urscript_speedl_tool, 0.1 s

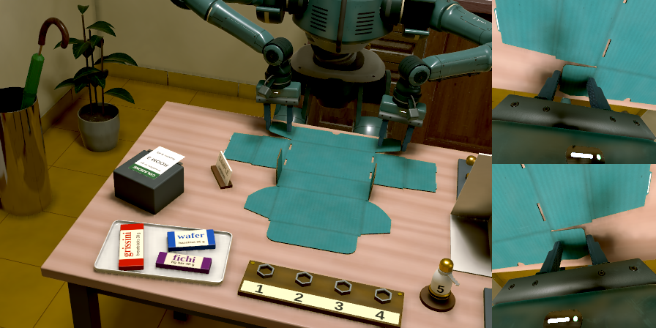R 126 955 1593, 7 99 -7, -97 9 23, 46. L 419 956 1525, -10 100 -2, -97 -9 22, 51. Base. Camera 977, 2 56 83, 100 -4 0

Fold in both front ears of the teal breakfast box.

speedl(in_tool([0.006, -0.076, -0.086, 0.52, 0.06, 0.02]), a=5) # right
rq_move(173) # right
speedl(in_tool([-0.002, 0.068, -0.093, -0.59, 0.02, -0.03]), a=5) # left
rq_move(174) # left
set_base([0.000, 0.000, 0.00])
